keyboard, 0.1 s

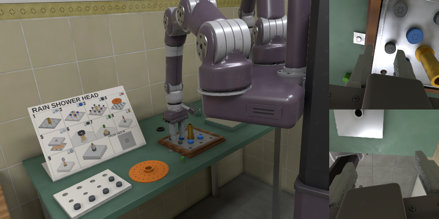R 387 195 1277, -1 100 0, 61 0 79, 94. L 13 454 1019, 0 100 0, 79 0 62, 36. Base. Camera 510, -3 31 95, 100 10 0

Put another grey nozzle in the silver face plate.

L> a16 r2 s15
